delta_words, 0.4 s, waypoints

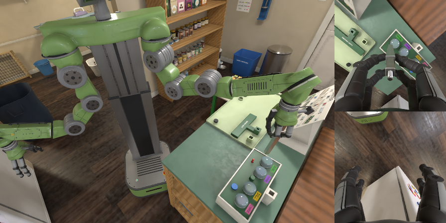R -802 746 444, 0 100 0, 13 0 -99, 126, tips 18 -74 147, 18 74 147, -18 74 147, -18 -74 147. L 408 558 422, 6 100 0, -8 1 -100, 11, tips 19 13 145, 18 -14 145, -18 -5 142, -18 4 141. Base. Camera 853, -5 69 72, 100 8 0

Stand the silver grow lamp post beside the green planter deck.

Rm500500500r500500500 L left 16 up 12 near 104 tipnear 1 cw 26 close 11t500469481i500544469m500534476r500468476 B500500500
